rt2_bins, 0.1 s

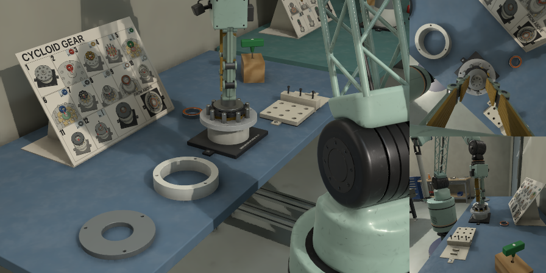R -121 -575 151, 0 0 -100, -53 -85 0, 53. Base. Camera 691 471 653, -52 -73 -44, -81 58 -2

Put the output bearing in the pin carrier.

0 127 111 132 128 128 128 138 128 128 128
